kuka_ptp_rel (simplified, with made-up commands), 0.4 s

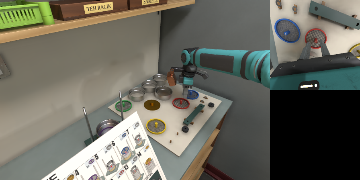R joints 17 10 96 0 74 -61, 721 -203 884, 0 1 -100, -69 72 1, 32. Base. Camera 252 413 1407, 71 -43 -56, -54 -84 -3

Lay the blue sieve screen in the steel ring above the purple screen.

PTP_REL {A1 4.84, A2 5.01, A3 -5.24, A4 0.13, A5 0.16, A6 1.56}
